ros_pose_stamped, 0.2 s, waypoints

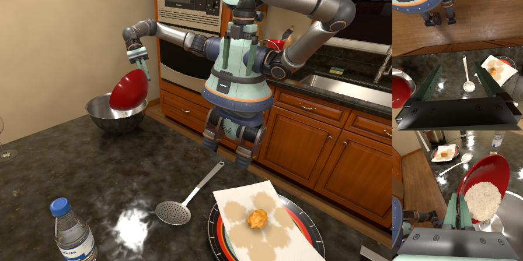R 469 -168 241, 27 76 -60, 84 -48 -23, 6. L 366 188 346, 0 0 -100, 0 100 0, 80. Camera 1008 558 576, -64 -53 -55, -66 75 4
right_pose: {position: {x: 0.4691, y: -0.1679, z: 0.2410}, orientation: {x: -0.798, y: -0.402, z: -0.325, w: 0.310}}
right_gripper: {position: 0.0056}
left_pose: {position: {x: 0.3657, y: 0.1882, z: 0.3458}, orientation: {x: 0.000, y: -1.000, z: 0.001, w: 0.001}}
left_gripper: {position: 0.0800}

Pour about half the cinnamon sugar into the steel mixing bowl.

right_pose: {position: {x: 0.4701, y: -0.1743, z: 0.2440}, orientation: {x: -0.788, y: -0.393, z: -0.337, w: 0.332}}
right_gripper: {position: 0.0003}
left_pose: {position: {x: 0.3651, y: 0.1883, z: 0.3459}, orientation: {x: 0.000, y: -1.000, z: 0.001, w: 0.000}}
